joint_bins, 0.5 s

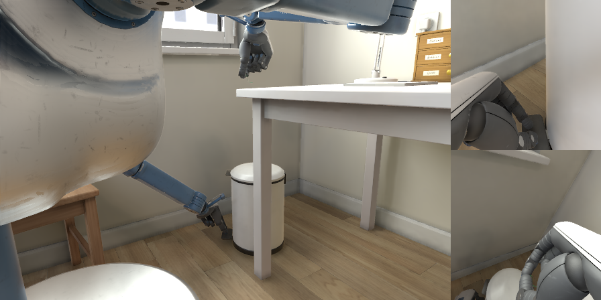R joints 88 18 -77 93 -115 69 -118, 771 160 774, -7 26 -96, 94 34 2, 0, tips 24 58 155, 27 74 157, 9 64 89, -14 61 80, -31 60 72. L joints 36 26 -75 46 -10 -29 136, 821 328 67, 34 -31 -89, -69 -72 -2, 0, tips 21 -52 177, 23 -80 178, 9 -62 106, -14 -57 94, -30 -56 84. Torso joints 18. Camera -146 -523 770, 74 63 -23, 64 -76 -3

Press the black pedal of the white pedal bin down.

122 105 128 82 119 107 131 0 128 128 128 128 128 128 128 128 128 128 128 128 128 128 128 127 114 132 100 115 142 136 0 128 128 128 128 128 128 128 128 128 128 128 128 128 128 128 128
